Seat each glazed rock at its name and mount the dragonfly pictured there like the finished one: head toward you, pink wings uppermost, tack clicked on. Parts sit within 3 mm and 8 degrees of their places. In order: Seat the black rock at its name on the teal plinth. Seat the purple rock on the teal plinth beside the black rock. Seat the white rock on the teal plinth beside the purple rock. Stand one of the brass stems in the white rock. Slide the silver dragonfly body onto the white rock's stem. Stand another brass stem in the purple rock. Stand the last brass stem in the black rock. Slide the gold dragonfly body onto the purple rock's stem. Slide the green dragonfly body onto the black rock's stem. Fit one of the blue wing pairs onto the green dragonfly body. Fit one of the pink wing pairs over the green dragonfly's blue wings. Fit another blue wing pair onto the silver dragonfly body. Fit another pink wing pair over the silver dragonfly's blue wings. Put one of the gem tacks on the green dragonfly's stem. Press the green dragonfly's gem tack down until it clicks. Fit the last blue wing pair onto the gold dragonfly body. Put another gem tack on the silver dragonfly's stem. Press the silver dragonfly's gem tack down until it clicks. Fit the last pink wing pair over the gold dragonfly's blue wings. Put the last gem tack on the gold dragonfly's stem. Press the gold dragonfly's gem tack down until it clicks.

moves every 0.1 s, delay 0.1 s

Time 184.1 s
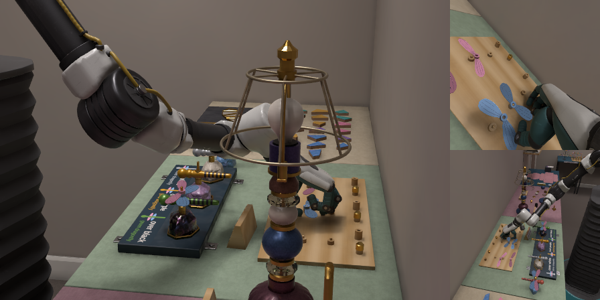C518 R540631543500600500599500511018t517523606i517570607m507543574r490541567l478539560e456561488

Ri501495500
Ri501495500
Rt500502500i500495500
Rt501503500i500495500
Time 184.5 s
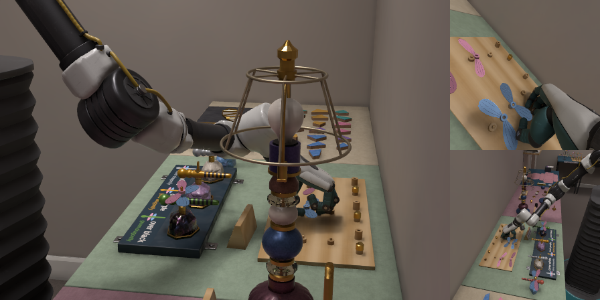C518 R540631543500600500599500511011t517528606i518563607m507543574r490540567l478539560e456561488

Rt500504500i500495500
Rt500501499i500498499r500500499l501500499
Rt500503498i501497497m500500497r500500497l501501497
hold
